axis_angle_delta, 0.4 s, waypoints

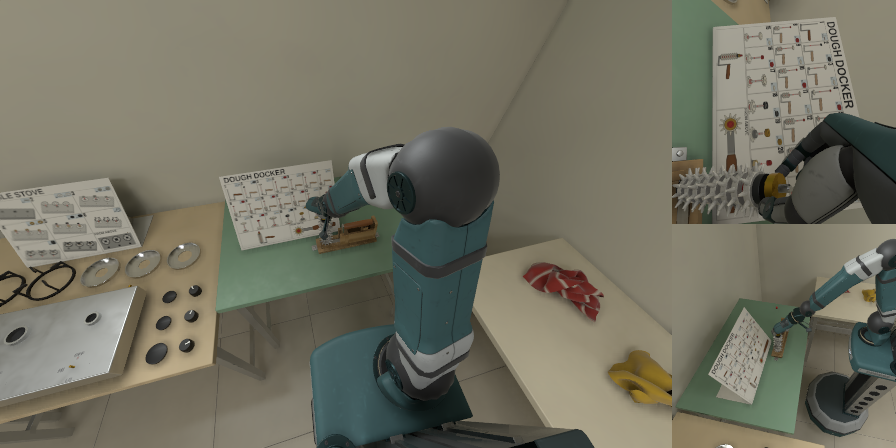R 549 111 186, 30 -30 -90, 73 68 1, 14, tips 14 25 124, 15 64 125, 6 44 72. Base. Head -10 50. Camera 16 160 778, 63 -11 -77, -17 -98 0

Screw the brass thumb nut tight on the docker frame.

position: 0.1 -0.2 0.1; rotation: 0.59 0.24 -0.77 50.9; gripper: 0.0; thumb: 0.3 1.8 -0.5; index: 0.3 -1.5 -0.5; middle: 0.0 0.0 -0.4
base: 0.0 0.0 0.0
